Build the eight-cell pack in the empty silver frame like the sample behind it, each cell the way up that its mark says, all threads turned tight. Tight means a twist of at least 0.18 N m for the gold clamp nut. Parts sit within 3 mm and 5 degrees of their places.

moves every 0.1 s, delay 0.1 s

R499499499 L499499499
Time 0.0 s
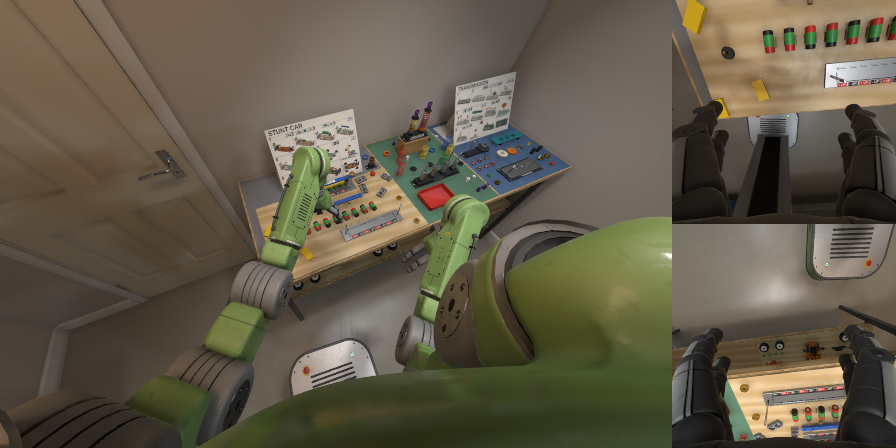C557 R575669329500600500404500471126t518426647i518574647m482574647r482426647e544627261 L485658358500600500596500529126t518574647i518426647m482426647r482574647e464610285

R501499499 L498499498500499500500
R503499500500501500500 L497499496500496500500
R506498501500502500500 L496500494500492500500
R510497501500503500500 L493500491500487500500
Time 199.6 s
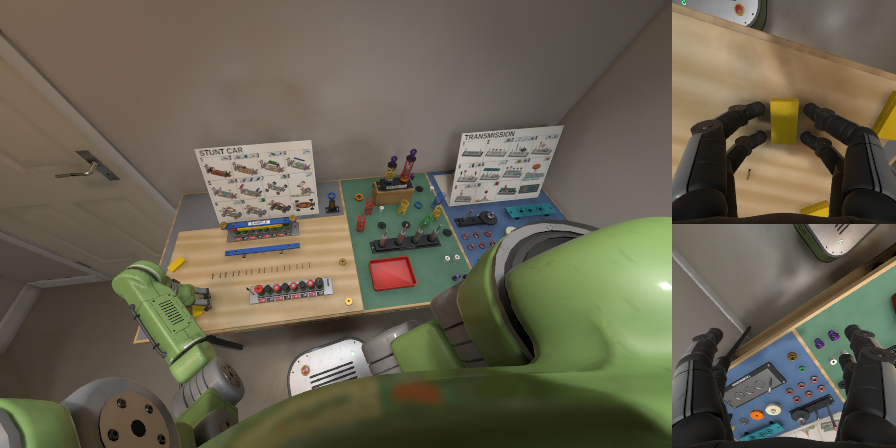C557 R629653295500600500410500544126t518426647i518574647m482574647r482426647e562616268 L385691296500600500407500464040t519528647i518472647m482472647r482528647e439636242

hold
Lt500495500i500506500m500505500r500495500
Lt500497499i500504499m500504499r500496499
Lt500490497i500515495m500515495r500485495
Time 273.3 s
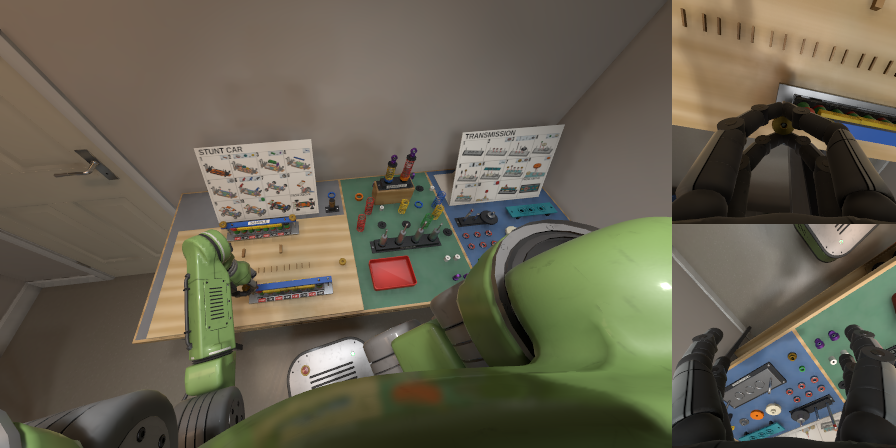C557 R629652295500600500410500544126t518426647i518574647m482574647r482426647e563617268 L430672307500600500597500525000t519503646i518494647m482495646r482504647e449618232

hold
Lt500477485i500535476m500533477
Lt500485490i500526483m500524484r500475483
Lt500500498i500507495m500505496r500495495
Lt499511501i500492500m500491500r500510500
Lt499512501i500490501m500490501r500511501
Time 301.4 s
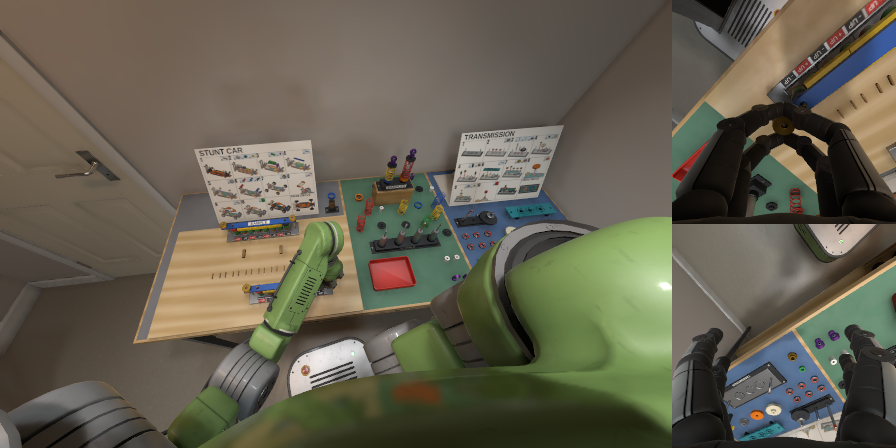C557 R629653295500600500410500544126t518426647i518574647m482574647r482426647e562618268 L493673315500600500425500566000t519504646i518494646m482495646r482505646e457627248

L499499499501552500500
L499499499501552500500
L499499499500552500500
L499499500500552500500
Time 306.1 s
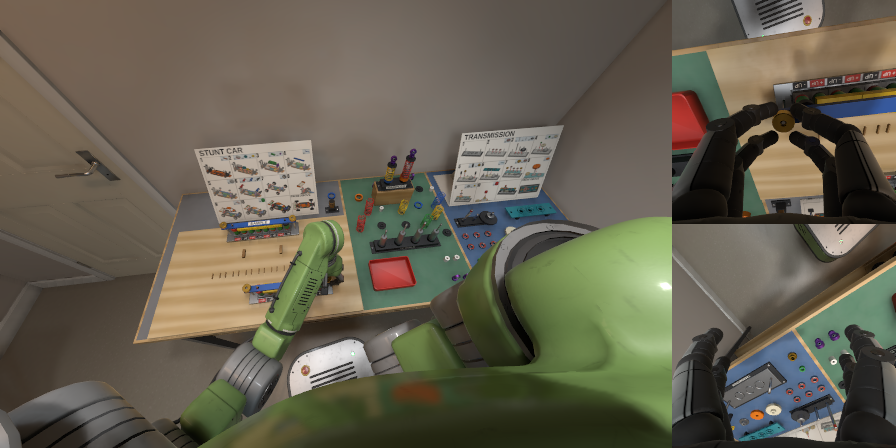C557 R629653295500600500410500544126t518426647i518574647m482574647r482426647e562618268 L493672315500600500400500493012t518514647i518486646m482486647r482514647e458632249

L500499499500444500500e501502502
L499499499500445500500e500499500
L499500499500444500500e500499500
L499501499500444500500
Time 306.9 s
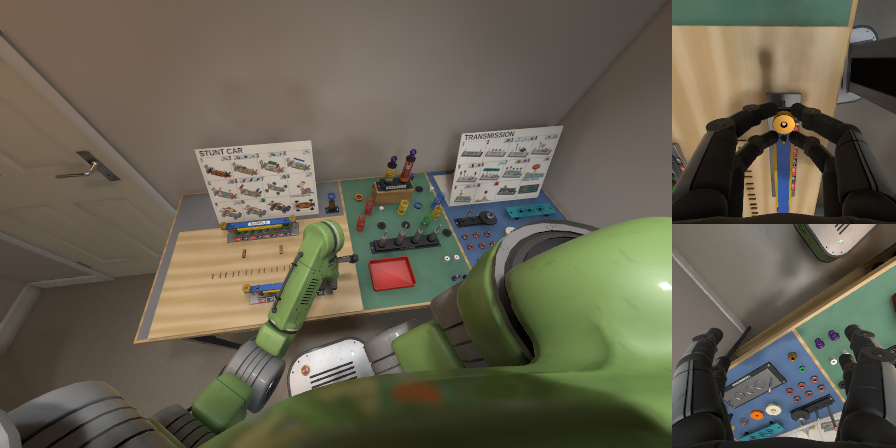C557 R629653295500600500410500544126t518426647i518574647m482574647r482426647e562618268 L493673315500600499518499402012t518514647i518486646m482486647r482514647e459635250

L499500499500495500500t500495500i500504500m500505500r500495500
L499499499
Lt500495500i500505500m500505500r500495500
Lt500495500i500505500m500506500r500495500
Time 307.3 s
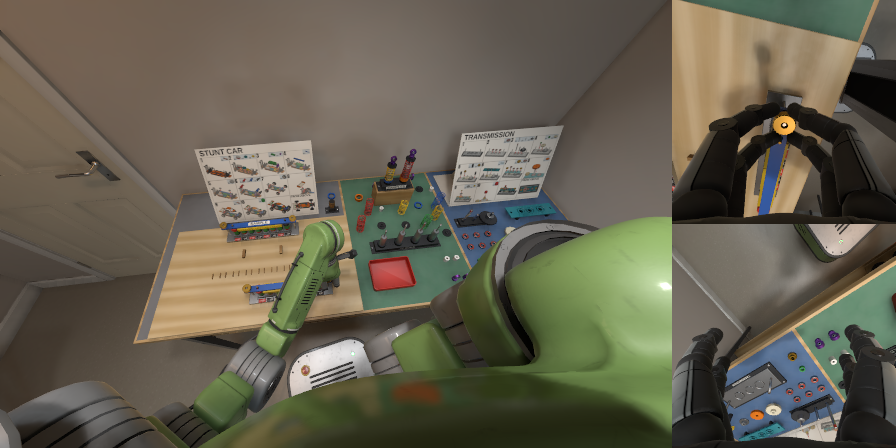C557 R629653295500600500410500544126t518426647i518574647m482574647r482426647e562618268 L493673315500600499528499404005t518510647i518489646m482490647r482511647e459636251

Lt500499500i500505500m500505500r500495500
Li500505500r500495500
Lt500495498i500506498m500507497r500494498
Lt500484493i500519490m500521489r500480489
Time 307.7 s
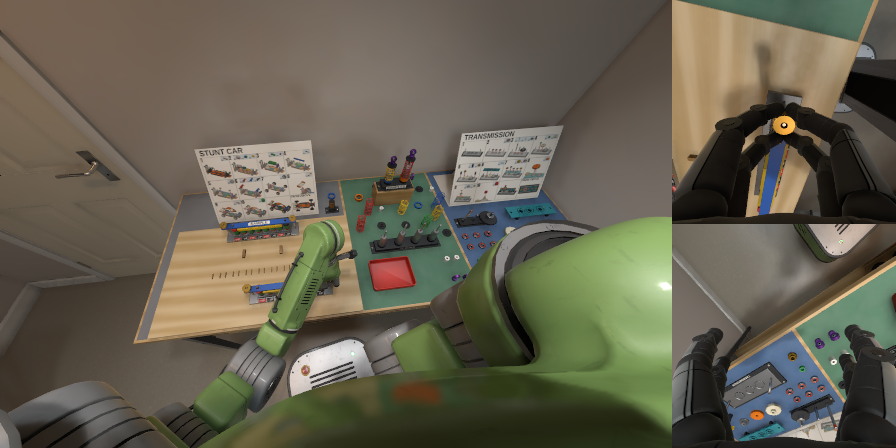C557 R629653295500600500410500544126t518426647i518574647m482574647r482426647e562618268 L493673315500600499528500404000t518509647i518493647m482493648r482507647e459636251

Lt500475486i500530480m500532478r500469479
Lt500474484i500533476m500535475r500465475
Lt500476485i500533478r500466477
hold
L499499499501512500500
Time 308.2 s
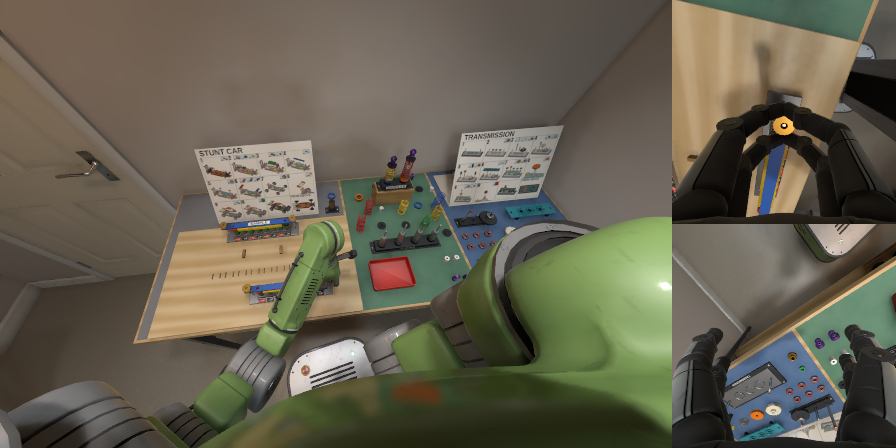C557 R629653295500600500410500544126t518426647i518574647m482574647r482426647e562618268 L493674315500600499528499404000t519504646i518495645m482496646r482505646e459636250

L499499499501533500500
L499499499500547500500
L499499499500551500500
L499499499500552500500
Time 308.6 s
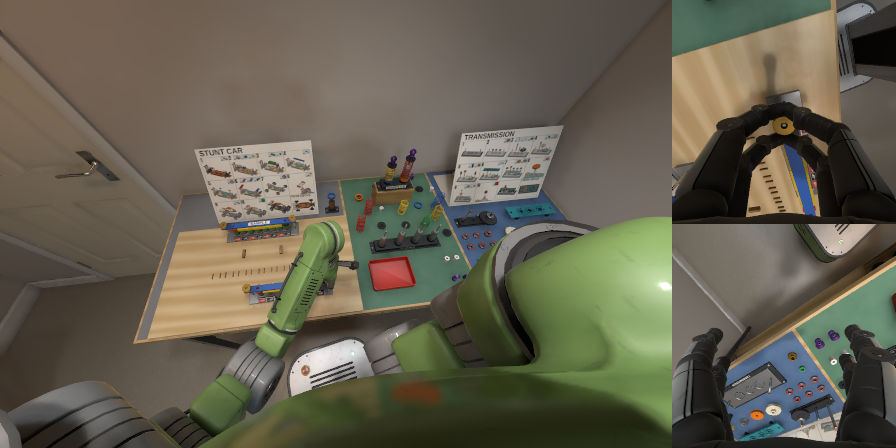C557 R629653295500600500410500544126t518426647i518574647m482574647r482426647e562618268 L493674315500600500476500403000t519504646i518494646m482496646r482505646e458635250

L499499499500552500500
L499499499500552500500
L499499499500552500500
L499499499500552499500
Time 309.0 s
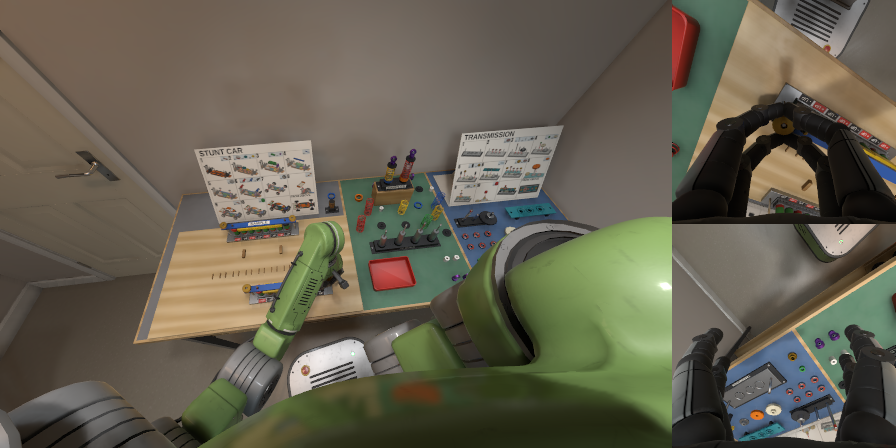C557 R629653295500600500410500544126t518426647i518574647m482574647r482426647e562618268 L493674315499600500414499449000t519504646i518494646m482496646r482505646e458632249

L499499499500552499500
L499499499501552500500
L499499499501552500500
L499499499500552500500
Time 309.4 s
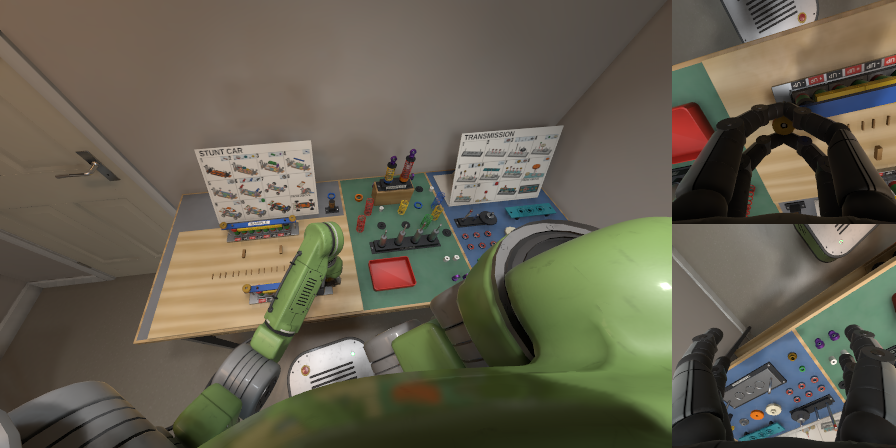C557 R629653295500600500410500544126t518426647i518574647m482574647r482426647e562618268 L493674315500600500403500525000t519504646i518494646m482496646r482505646e458629248

L499499499500551500500
L499499499500551500500
L499499499500552500500
L499499499501552500500
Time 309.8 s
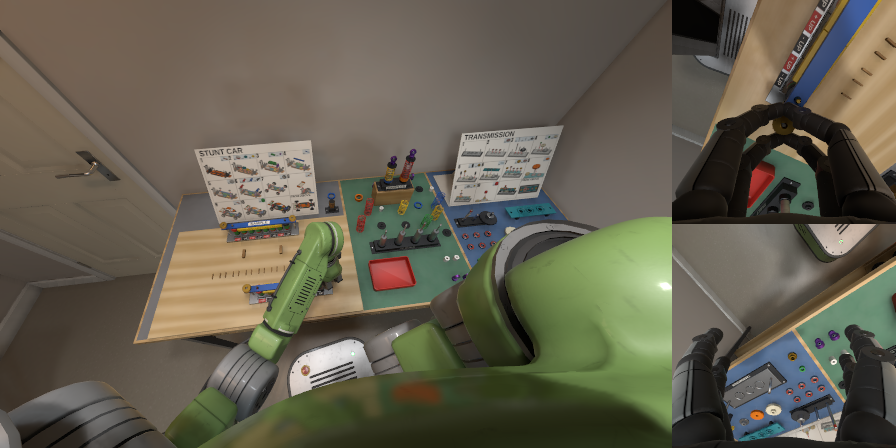C557 R629653295500600500410500544126t518426647i518574647m482574647r482426647e562618268 L493674315500600500449500586000t519504646i518494646m482496646r482505646e457626248

L499499499501552500500
L499499499500552500500
L499499499500552500500
L499499499500552499500
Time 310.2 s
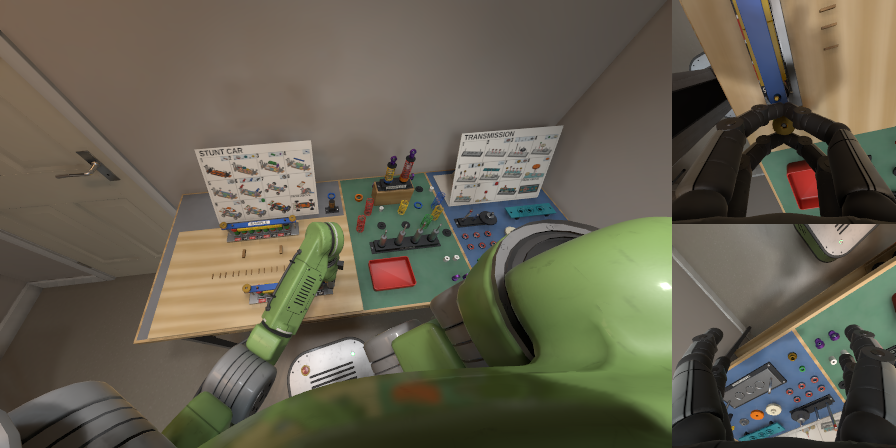C557 R629653295500600500410500544126t518426647i518574647m482574647r482426647e562618268 L493674315500600500526500597000t519504646i518494646m482496646r482505646e457623247

L499498499500552499500
L499498499501552500500
L499499500501552500500
L499499500500552500500
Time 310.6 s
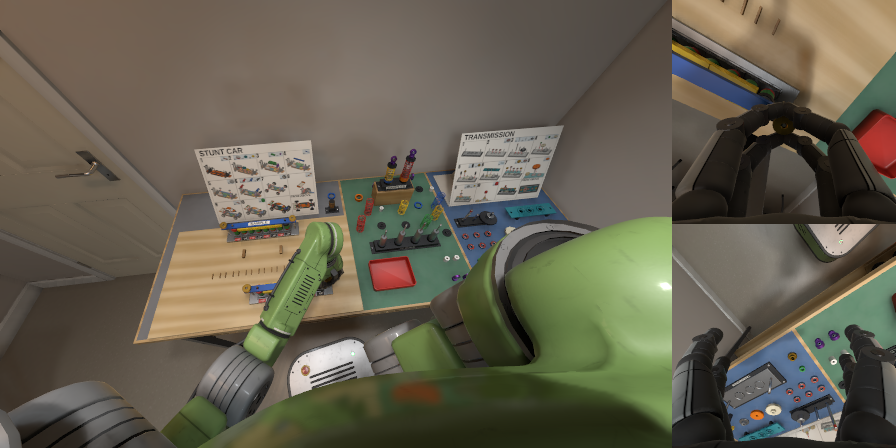C557 R629653295500600500410500544126t518426647i518574647m482574647r482426647e562618268 L493674314500600500587500549000t519504646i518494646m482496646r482505646e457620247

L499498499500552500500
L499499499500552500500
L499499499500552499500
L499499499500540499500
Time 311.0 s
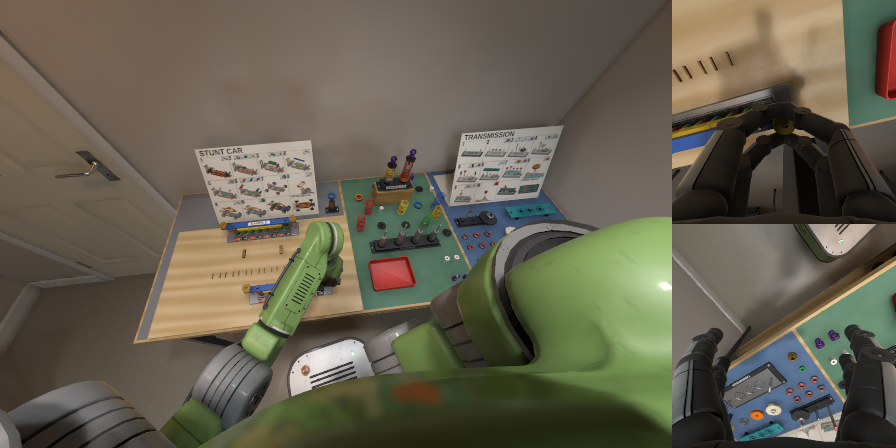C557 R629653295500600500410500544126t518426647i518574647m482574647r482426647e562618268 L493674314500600500596500472000t519504646i518494646m482496646r482505646e457617247

L499499499500519500500
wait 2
Li500532478m500533477r500467478
Lt500485491i500523486m500524485r500476485
Lt500500498i500505496m500505496r500495496
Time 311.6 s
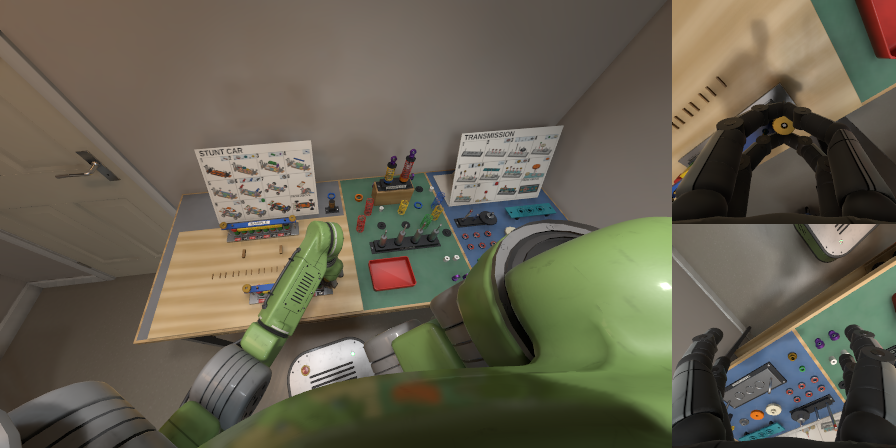C557 R629653295500600500410500544126t518426647i518574647m482574647r482426647e562618268 L493674315500600499586500448000t519504646i518494646m482496646r482505646e457615247

Lt500511501i500491501m500490501r500509501
Lt499511501i500490501m500489501r500510501
Li500490502m500490501
Lr500506501
Lt500501500r500502500
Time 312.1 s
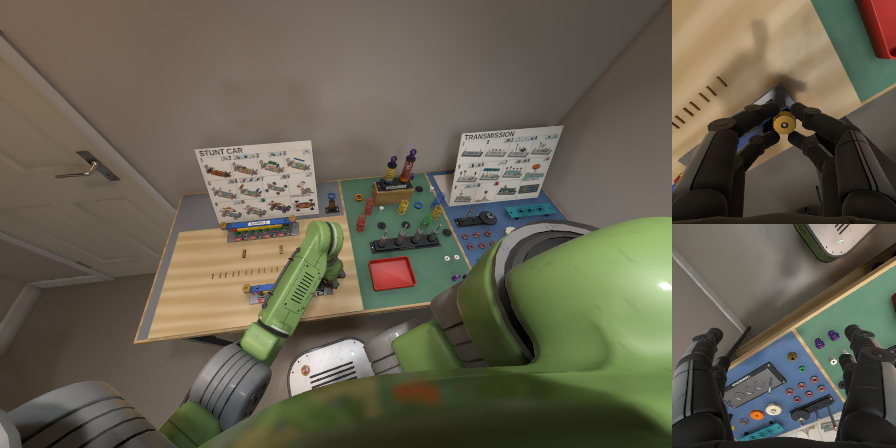C557 R629653295500600500410500544126t518426647i518574647m482574647r482426647e562618268 L493674315500600499586500448012t518515647i518486646m482486647r482514647e457615247

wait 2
Lm500498501
hold
L499498499
L499492500501499500500m500498501e500503500
L499487500501496500500t500503500i500498500m500496500r500503500e501504501
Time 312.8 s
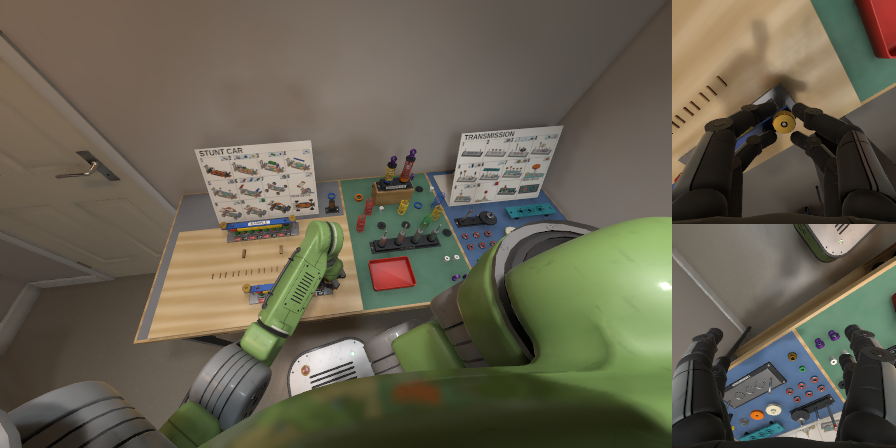C557 R629653295500600500410500544126t518426647i518574647m482574647r482426647e562618268 L493673315500600500586500448016t518516647i518484647m482484647r482516647e457615247

L500486499500488500500t500505500i500495500m500495500r500505500e501502502
Re500499500 L499487499500480500500e501501502
L498493499500470500500
L498498499500461500500
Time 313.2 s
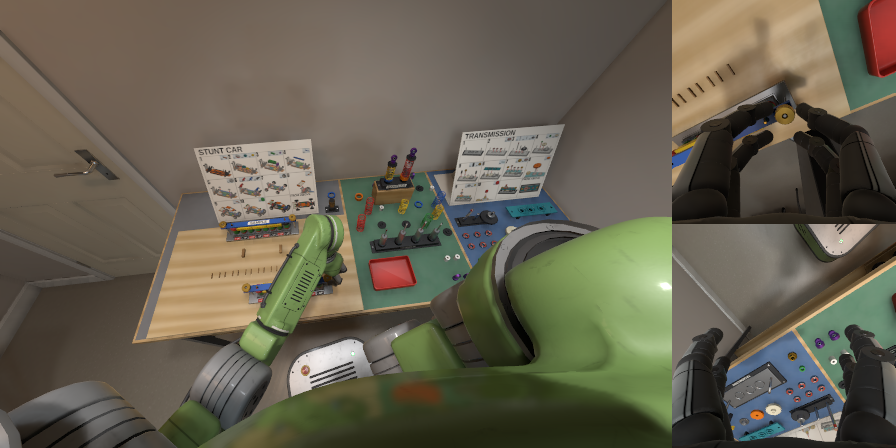C557 R629652295500600500410500544126t518426647i518574647m482574647r482426647e562617268 L493666315500600500595500470024t518520647i518480647m482479647r482520647e457615247

L499500499500456500500
L499500498500454500500
L498500498500453500500
L498499499500453500500
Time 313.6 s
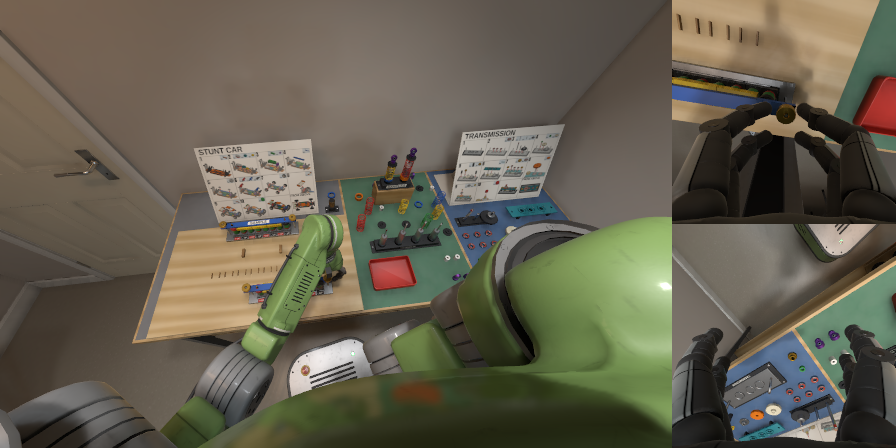C557 R629652295500600500410500544126t518426647i518574647m482574647r482426647e562617268 L492666314500600500593500536025t518521647i518479647m482479647r482521647e457618247

L498499499500453500500
L498500499500453500500
L498500499500454500500
L498500499500454500500
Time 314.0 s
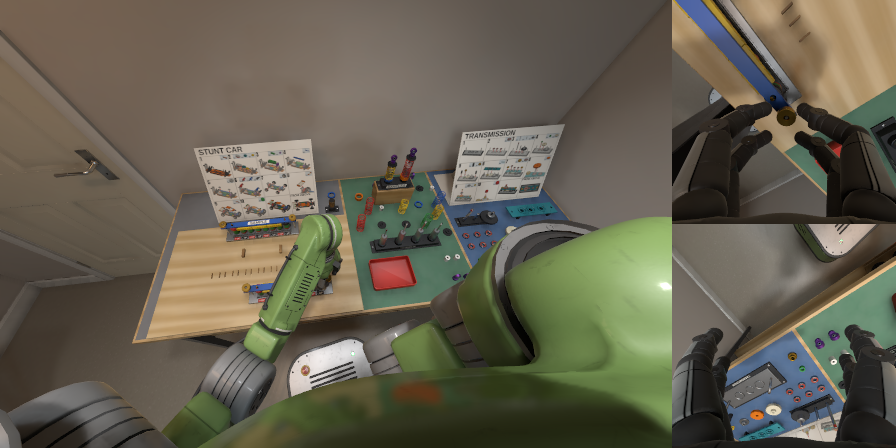C557 R629652295500600500410500544126t518426647i518574647m482574647r482426647e562617268 L492666314500600500547500588025t518521647i518479647m482479647r482521647e457622248

L498499499500453500500
L498500498500453500500
L498500499500453500500
L498500499500453500500e500500500
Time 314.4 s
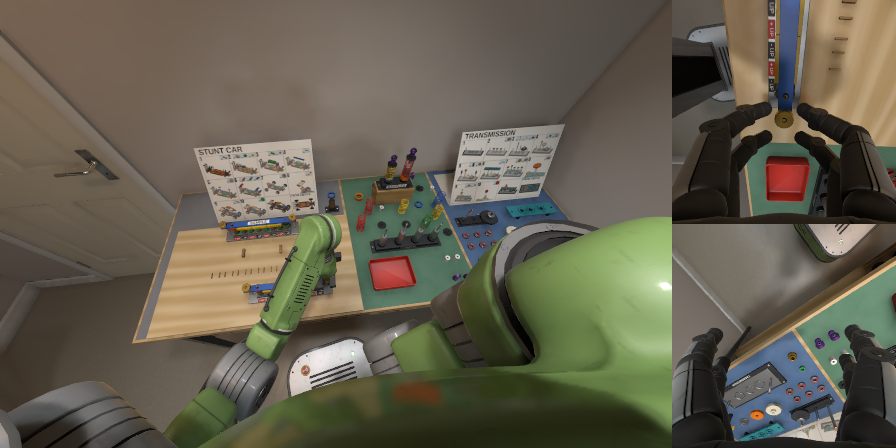C557 R629652295500600500410500544126t518426647i518574647m482574647r482426647e562617268 L491666314500600500477500597025t518521647i518479647m482479647r482521647e457626248

L498499499500454500500
L498499498500454500500e499500499
L498500498500453500500e499500499
L498500499500453500500
